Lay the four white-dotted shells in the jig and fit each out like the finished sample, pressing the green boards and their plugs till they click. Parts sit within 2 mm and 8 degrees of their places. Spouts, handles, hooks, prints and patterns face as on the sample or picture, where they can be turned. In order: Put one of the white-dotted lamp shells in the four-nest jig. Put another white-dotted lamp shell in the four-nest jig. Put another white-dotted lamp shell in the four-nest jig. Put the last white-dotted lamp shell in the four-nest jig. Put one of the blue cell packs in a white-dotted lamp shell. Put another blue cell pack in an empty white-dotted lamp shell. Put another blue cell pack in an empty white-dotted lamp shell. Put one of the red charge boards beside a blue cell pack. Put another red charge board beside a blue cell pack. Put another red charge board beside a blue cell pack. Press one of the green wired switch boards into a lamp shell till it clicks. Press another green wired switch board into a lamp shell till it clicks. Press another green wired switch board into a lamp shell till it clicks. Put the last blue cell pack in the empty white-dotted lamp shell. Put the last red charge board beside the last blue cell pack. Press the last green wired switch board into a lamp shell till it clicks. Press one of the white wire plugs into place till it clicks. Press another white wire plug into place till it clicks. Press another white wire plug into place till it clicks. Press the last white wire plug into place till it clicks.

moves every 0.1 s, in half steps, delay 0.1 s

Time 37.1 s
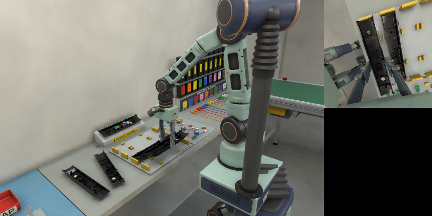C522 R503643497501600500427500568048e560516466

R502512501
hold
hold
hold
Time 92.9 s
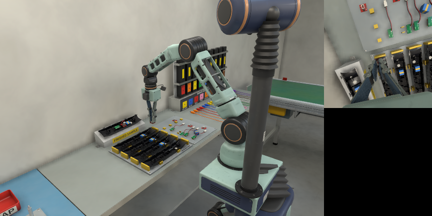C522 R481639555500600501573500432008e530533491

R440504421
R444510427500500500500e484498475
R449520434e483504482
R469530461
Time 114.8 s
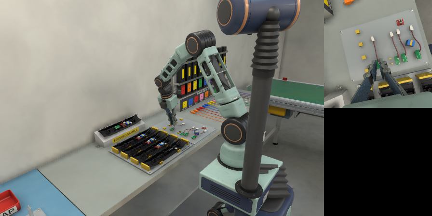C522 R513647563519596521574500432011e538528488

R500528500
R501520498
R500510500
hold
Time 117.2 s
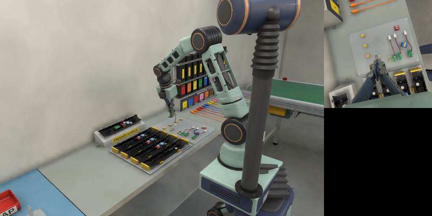C522 R510629561519596522574501433000e543523481

R403486464505496498500
R396496460505496498500
R402502459504496497500
R405504456503496499500
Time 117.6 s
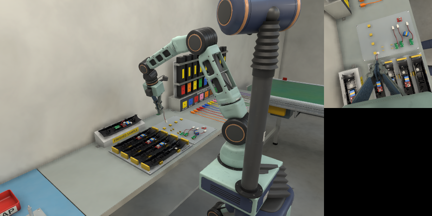C522 R490625553519595525576502435000e534527479

R414504449503498499500
R423506445503498499500
R430508440
R436510437
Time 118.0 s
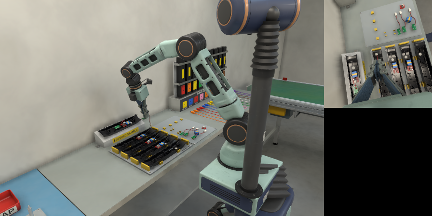C522 R472627542520594528577502437000e525530476

R449510443
R456508451
R473504470
R487502486499500502500
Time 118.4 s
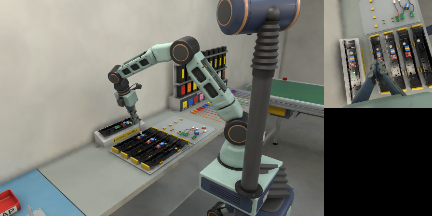C522 R461628530520594528577502437000e520533473

hold
R498500499
hold
hold
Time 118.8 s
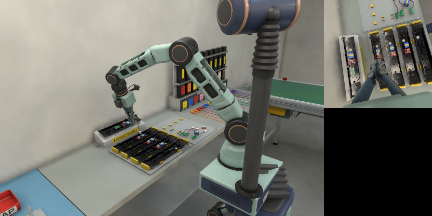C522 R460628529519594527577503437000e520533473

hold
hold
hold
hold
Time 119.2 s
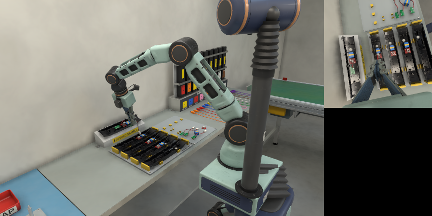C522 R460628529519594527577503437000e520533473

hold
R501506498501500498500
R501514498504502497500
R499528497
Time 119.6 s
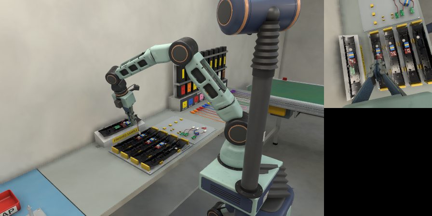C522 R460629529520594528577502437000e520533472

R499538497
R496554498
R495562497
R496560495
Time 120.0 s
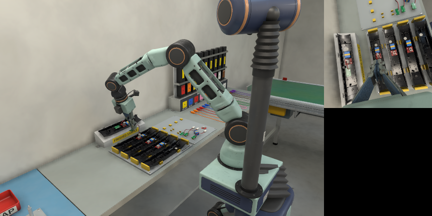C522 R459639529521594529577503436000e516537473

R497550496500500500500
R498532499
R498516499
hold
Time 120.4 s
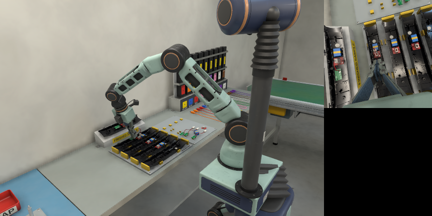C522 R459648528521593529577502436000e513539473

R500502500
hold
hold
hold
R499504497e501502507
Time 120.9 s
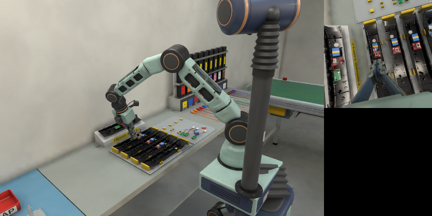C522 R459648528521594529577503436000e513539473

R497508496
R500510500
R501510503
R503510504
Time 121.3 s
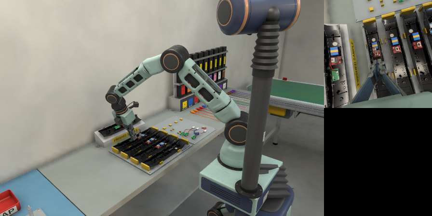C522 R459650528521594529577503436000e512540474

R502508501
hold
hold
hold
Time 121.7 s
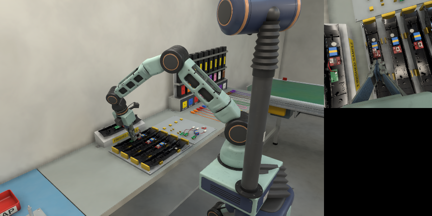C522 R459651528521594529577503436000e512540474

R500510500
R502516501
R502522501
R503528504498500499500
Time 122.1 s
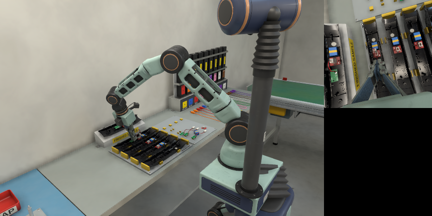C522 R459651528520594529577503436000e512540474

R503530504
R504530505
hold
R504530502
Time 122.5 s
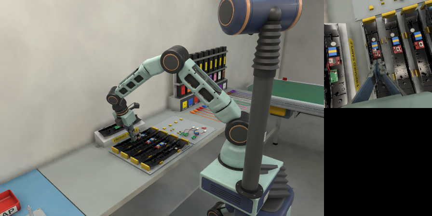C522 R459651528520594529577503436000e512541475

R504520502
R502510501
R501504498
R501502498
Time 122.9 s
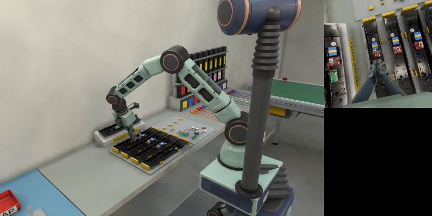C522 R459651528520594528577503436000e512541475

R501500498
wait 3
R500500500
hold
R500498500500500500509
hold
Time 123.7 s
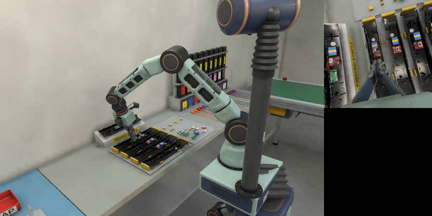C522 R459651528521594528577502436003e512540474

hold
hold
hold
R497488496500500500503
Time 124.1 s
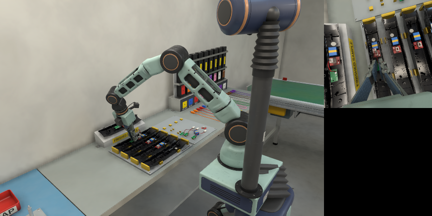C522 R459651528521594528577502436008e512540474

R493472492
R490450488
R498438490
R530444503
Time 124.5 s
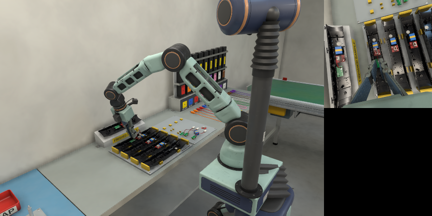C522 R458641526521594528577502436011e515537473

R568462516497502501500
R596482524
R604496526497502501500
R604502526497502501500
